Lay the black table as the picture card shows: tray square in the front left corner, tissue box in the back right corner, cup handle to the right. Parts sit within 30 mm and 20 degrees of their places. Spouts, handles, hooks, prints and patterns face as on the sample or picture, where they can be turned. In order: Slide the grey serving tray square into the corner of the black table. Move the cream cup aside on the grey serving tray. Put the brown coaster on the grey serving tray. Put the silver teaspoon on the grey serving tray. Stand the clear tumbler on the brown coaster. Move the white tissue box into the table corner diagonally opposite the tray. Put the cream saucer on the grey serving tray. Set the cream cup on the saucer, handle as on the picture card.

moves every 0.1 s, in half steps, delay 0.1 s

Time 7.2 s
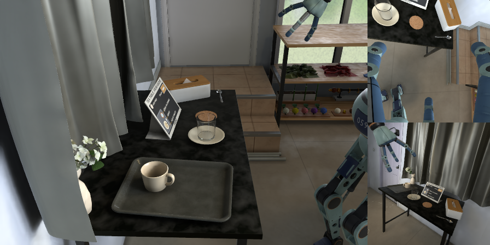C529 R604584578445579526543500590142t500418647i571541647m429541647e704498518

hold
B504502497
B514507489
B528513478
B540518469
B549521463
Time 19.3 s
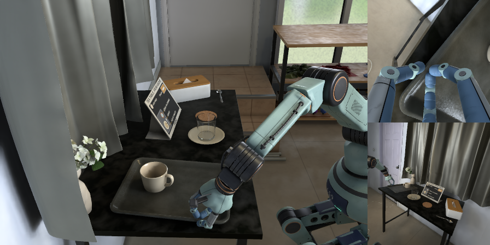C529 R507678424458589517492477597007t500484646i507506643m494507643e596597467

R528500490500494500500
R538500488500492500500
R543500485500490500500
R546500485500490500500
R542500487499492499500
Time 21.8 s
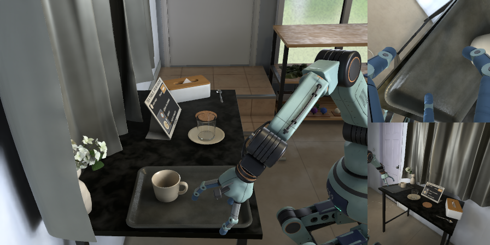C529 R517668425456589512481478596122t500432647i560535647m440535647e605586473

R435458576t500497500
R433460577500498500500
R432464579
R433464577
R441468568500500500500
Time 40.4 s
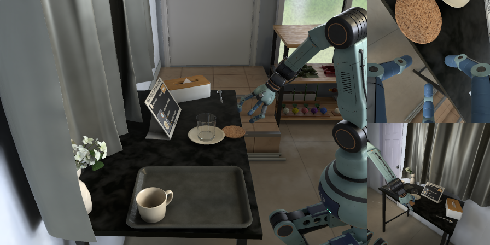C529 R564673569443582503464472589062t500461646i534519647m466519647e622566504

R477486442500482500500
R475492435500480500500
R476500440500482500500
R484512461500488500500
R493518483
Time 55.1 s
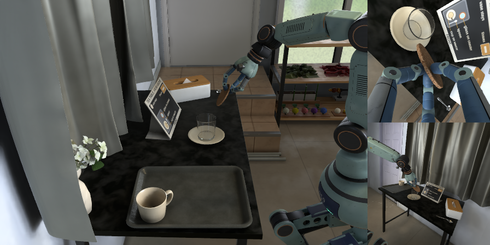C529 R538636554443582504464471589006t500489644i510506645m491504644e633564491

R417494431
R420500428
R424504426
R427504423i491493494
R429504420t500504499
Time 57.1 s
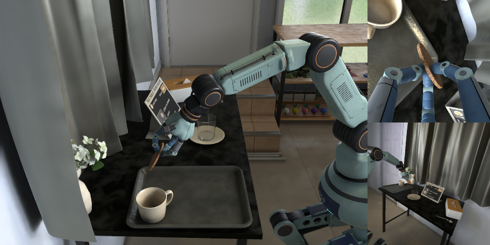C529 R477653467443582503464471589005t500490645i511506645m492503644e595579490

R497564492
R500546500500500500500
R500528500
R500514500
hold
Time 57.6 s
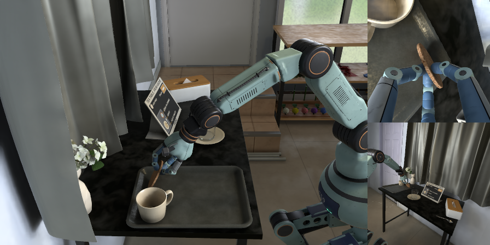C529 R477666465443582503464471589005t500490645i511506645m492503644e590583488

Rm506500497
Ri490493494
R501500501t500503499i492495496m505501498
R504502501t500501500i497498499m502500500
R507502501t500499500i501501500m499501500
R510504498t500497500i503502500m497502500
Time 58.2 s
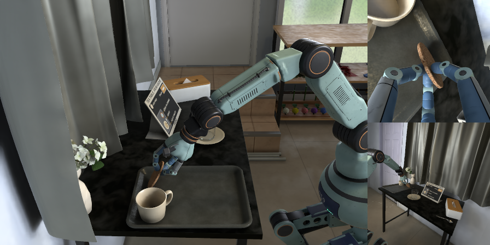C529 R477666466443582503464471589006t500489645i511506646m491504644e590583488

R513506498t500495500i504502500m496503500
R520512499t500485500i512507500m487509501
R527520500t500487501i510506500m488508502
R530532500t500490501i508504501
R528540499t500496501
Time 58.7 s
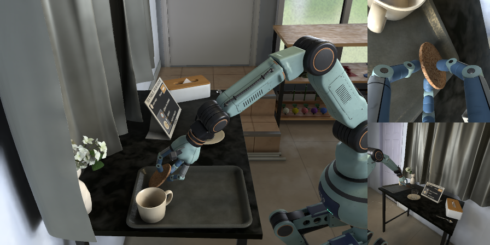C529 R483670465443582503464471589032t500476646i522513646m480511645e593581488

R527540497m498502501
R525530499
R530516500
R533502500
R525492499
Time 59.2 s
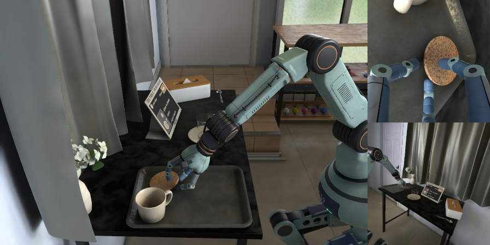C529 R491678465443582503464471589037t500473646i524513647m477513646e595580488

R514488499
R506490500
hold
hold
hold
R500490500t500499500i500501500m499501500
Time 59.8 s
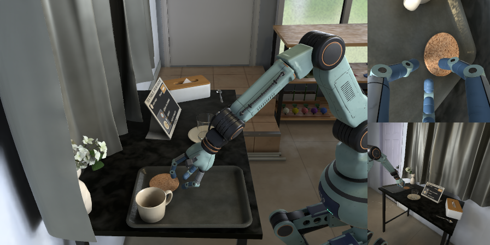C529 R493676464443582503464471589037t500473646i524513647m477513646e598577489

R501474501
R503450503
R503430508500502500500m499500500
R505416521500504500500
R509408535500506500500
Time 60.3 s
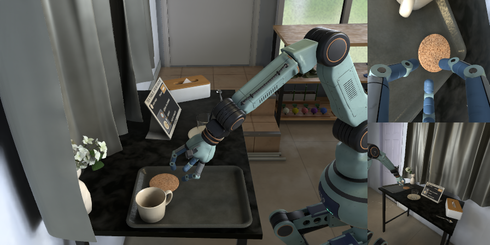C529 R494666465443582503464471589039t500472646i524514647m476514646e602575491

R513414555501510499500
R518426573500512497500
R520446588500514497500
R523468597500516497500
R524486602501518499500
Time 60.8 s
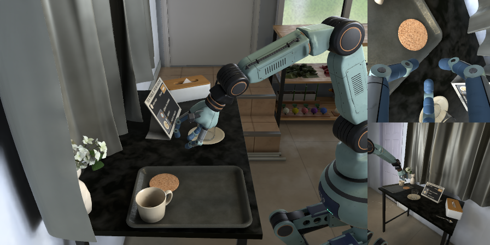C529 R498645482444583508472472592039t500472646i524514647m476514646e614569497

R525496603501518499500
R524502602500518497500
R522504604500518497500
R524506605500516497500
R524504605501516499500
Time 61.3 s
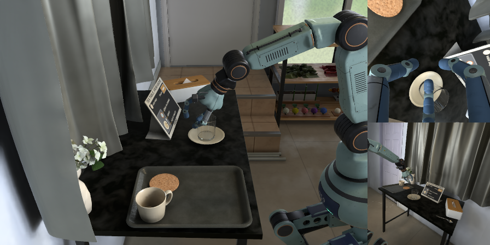C529 R505644510448584516487473595039t500472646i524514647m476514646e621566499

R525504603501518499500
R525504603500518497500
R525504603500518497500
R524504605500518497500
R524504605501518499500
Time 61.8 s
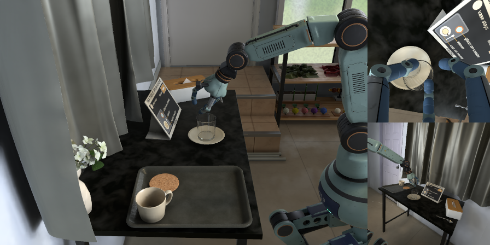C529 R513645538452585524502474597039t500472646i524514647m476514646e622566500

R524504605501518499500
R524504605500518497500
R524506605500518497500
R524504605501518499500
R524504605501518499500
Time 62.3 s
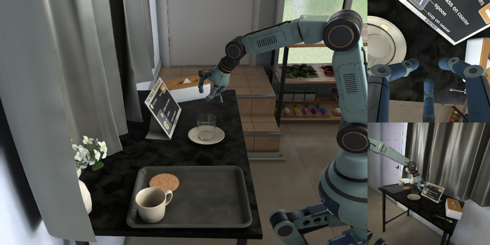C529 R520646566458586530517475595039t500472646i524514647m476514646e617567504

R524504605500518497500
R522504604499516499500
R524504605500516500500
R524504605501518499500
R524504605500518497500
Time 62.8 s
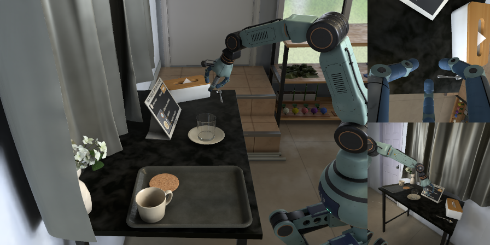C529 R527647595465587535531476592039t500472646i524514647m476514646e610571514

R524504605499518499500
R524506605500518500500
R524510602501518499500
R524516602501518499500
R522524601500516500500
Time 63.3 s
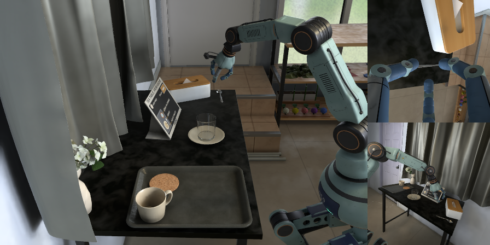C529 R535649623472588539546476586039t500472646i524514647m476514646e603578530

R520542594500514500500
R518558581499514499500
R514566559500510500500
R507566534
R504552514503502500500
